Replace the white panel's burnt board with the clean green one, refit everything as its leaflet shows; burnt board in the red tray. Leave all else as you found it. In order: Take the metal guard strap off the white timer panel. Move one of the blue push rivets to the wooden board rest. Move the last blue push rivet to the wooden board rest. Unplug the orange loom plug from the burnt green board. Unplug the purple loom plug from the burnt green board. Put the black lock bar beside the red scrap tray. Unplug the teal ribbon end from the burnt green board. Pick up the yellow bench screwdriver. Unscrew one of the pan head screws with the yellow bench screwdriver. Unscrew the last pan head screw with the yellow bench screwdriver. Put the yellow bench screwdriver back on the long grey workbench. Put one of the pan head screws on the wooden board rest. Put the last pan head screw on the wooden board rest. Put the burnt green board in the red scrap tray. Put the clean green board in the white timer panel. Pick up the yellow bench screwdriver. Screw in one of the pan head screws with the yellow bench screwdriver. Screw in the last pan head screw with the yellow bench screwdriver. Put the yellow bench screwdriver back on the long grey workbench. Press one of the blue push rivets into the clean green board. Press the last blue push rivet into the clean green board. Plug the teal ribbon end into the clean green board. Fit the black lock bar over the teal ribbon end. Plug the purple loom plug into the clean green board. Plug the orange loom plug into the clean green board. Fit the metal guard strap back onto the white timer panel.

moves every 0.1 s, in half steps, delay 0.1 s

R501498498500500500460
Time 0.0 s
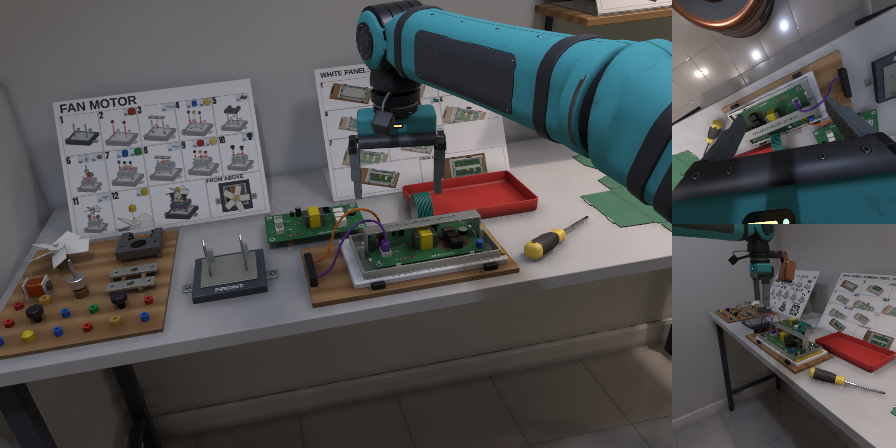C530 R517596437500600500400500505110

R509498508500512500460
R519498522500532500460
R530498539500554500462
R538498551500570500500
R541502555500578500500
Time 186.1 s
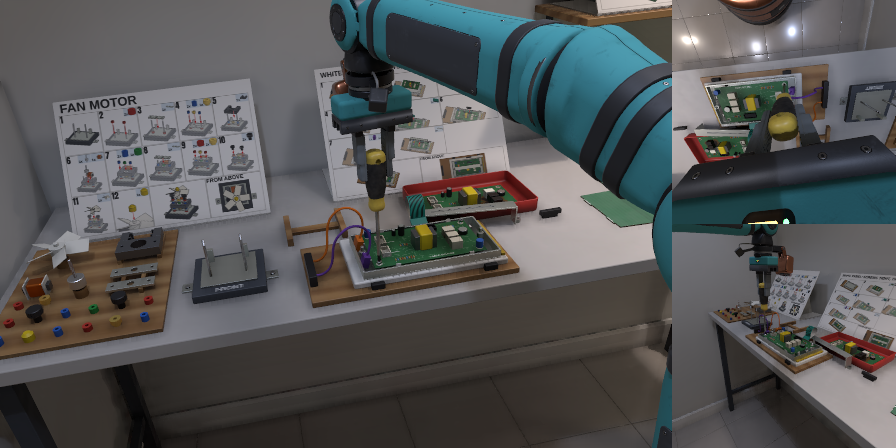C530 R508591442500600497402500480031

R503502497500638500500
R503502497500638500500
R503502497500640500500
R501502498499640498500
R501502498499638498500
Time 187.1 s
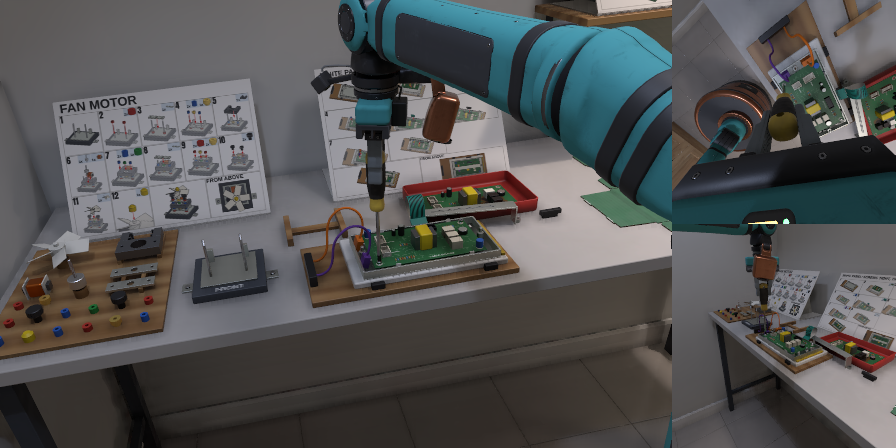C530 R509591442497600501526500597031

R501502498499528498500
hold
hold
hold
R501494498
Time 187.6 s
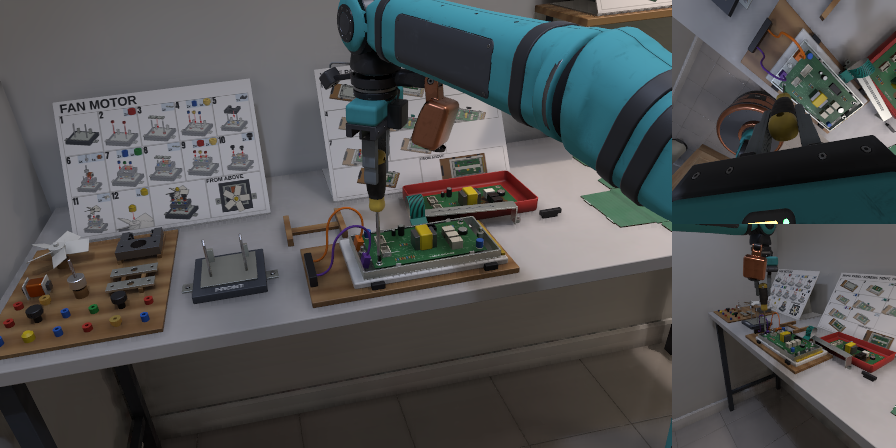C530 R509591442497600501544500590031

R499486498500494500500
R499486498500456500500
R499488498500412500500
R502494499500378500500
R502496499500366500500
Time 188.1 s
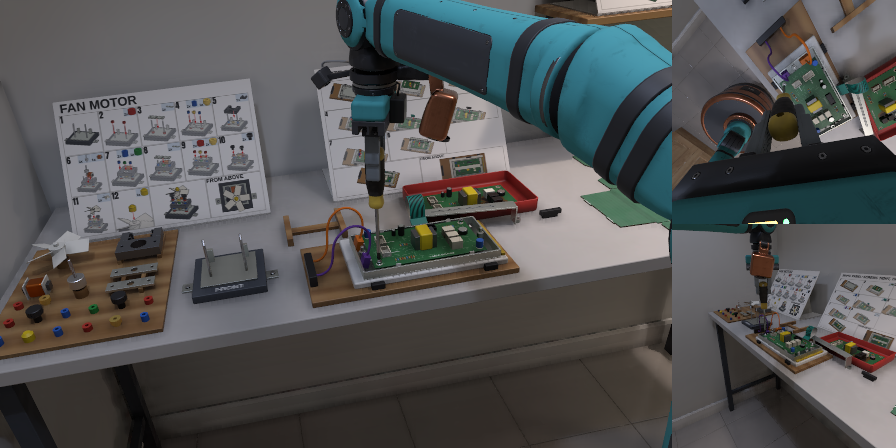C530 R509590442497600500514500599031

R502496499502364499500
R499496498502364501500
R499496498502364501500
R499496498500364500500
R501496498500364500500
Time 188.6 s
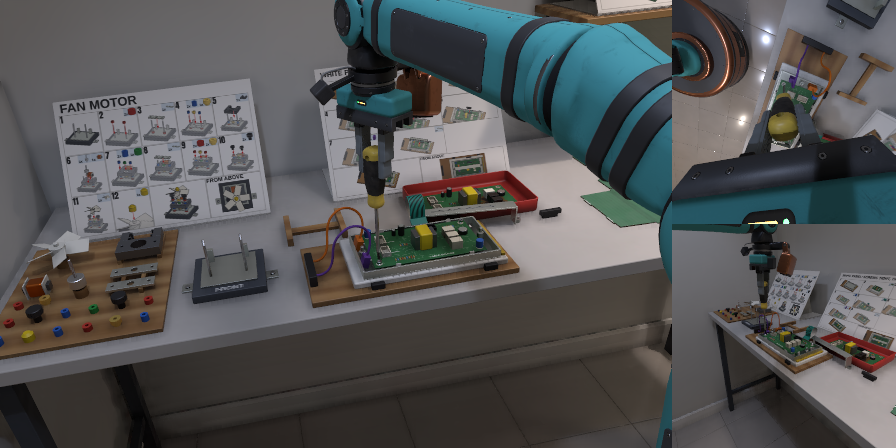C530 R508590442498600498423500564031

R501496498500364500500
R501498498501364502500
R501498498501362502500
R499498498500362500500
R501496496500362500500
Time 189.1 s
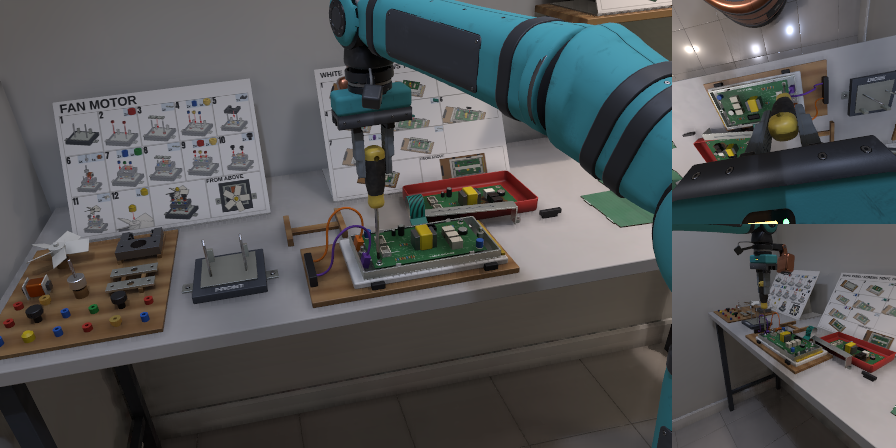C530 R508590442501600497405500468031

R501496496500364500500
R501496496501364502500
R501498498501364502500
R503498497500364500500
R503496497500364500500
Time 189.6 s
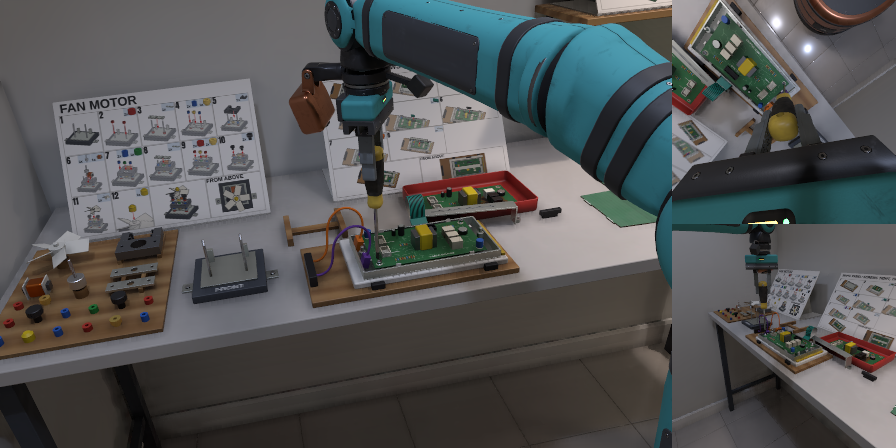C530 R508590442502600500477500403031

R503496495500364500500
R503496495500362500500
R503496497500362500500
R504496499500362500500
R504498499500366500500
